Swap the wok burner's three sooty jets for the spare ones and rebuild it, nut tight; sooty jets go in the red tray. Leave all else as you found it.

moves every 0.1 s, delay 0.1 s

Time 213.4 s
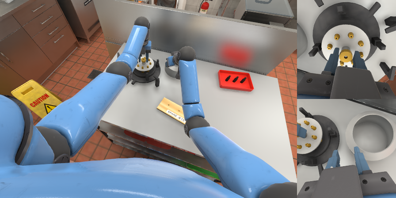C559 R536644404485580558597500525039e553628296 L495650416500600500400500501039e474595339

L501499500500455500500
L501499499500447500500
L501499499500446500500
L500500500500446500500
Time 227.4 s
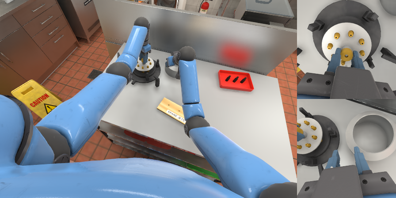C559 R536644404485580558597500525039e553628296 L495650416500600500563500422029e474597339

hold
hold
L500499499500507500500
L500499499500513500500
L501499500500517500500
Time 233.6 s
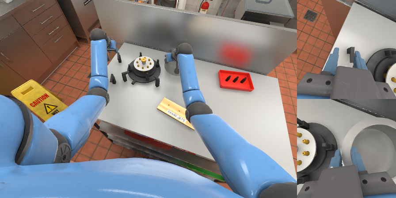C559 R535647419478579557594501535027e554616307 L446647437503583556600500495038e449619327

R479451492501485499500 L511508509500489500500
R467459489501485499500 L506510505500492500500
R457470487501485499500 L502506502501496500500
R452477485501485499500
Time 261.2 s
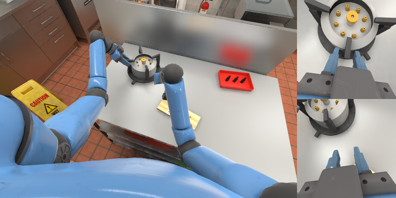C559 R519638367489583555598500519038e545640276 L471645411555582515526500403038e446620326

L488481498500487500500
L481486496500484500500
L477492495500483500500
L475495495500483500500
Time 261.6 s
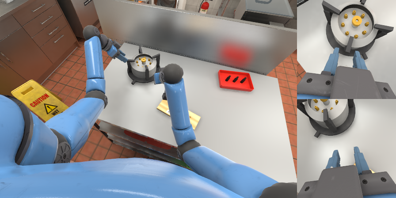C559 R519638367489583555598500519038e545640276 L465638410550582526546500411038e444624322

L474498495500483500500
L475500495500483500500
L474500495500483500500
L474500494500483500500
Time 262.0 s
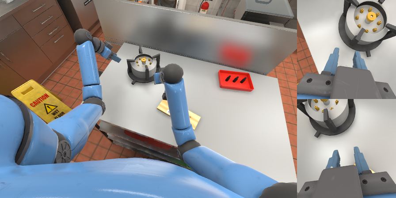C559 R519638367489583555598500519038e545640276 L453637407542582538567500426038e442629316

L474500494500483500500
L475499494500483500500
L476500494500485500500
L479500495500487500500
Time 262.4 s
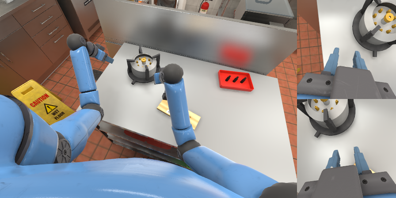C559 R519638367489583555598500519038e545640276 L442637405531582548584500446038e440632311

L488500497500492500500
hold
L500500500
hold
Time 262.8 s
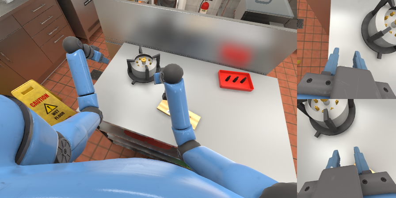C559 R519638367489583555598500519038e545640276 L437637404526582551589500455038e440633310

hold
hold
hold
hold
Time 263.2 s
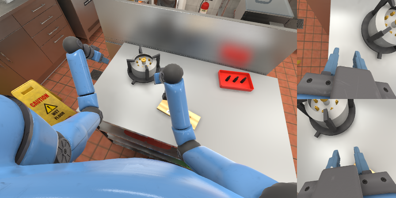C559 R519638367489583555598500519038e545640276 L437637404526582551589500454038e439633310

hold
hold
hold
hold
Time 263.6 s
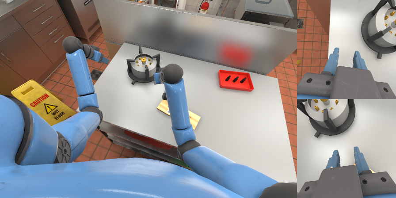C559 R519638367489583555598500519038e545640276 L437637404526582551589500454038e439633310

done
